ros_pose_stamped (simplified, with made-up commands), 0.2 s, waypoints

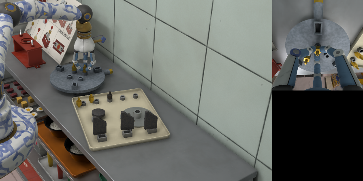R 602 186 72, 0 1 -100, -69 -72 -1, 12, tips 0 -14 146, 11 8 146, -13 6 146. Base. Camera -469 -1195 1040, 60 60 -53, 72 -69 4
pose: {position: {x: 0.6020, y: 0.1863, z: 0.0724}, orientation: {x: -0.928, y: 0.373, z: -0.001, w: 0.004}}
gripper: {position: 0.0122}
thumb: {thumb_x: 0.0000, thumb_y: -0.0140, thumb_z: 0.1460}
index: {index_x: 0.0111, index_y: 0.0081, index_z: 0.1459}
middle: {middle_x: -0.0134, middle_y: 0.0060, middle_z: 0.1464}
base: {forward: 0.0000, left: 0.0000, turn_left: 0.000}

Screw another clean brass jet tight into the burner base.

pose: {position: {x: 0.6037, y: 0.1839, z: 0.0736}, orientation: {x: -0.813, y: 0.582, z: -0.002, w: 0.004}}
gripper: {position: 0.0000}
thumb: {thumb_x: 0.0000, thumb_y: 0.0010, thumb_z: 0.1380}
index: {index_x: -0.0069, index_y: -0.0029, index_z: 0.1339}
middle: {middle_x: 0.0077, middle_y: -0.0040, middle_z: 0.1334}
base: {forward: 0.0003, left: 0.0000, turn_left: 0.000}
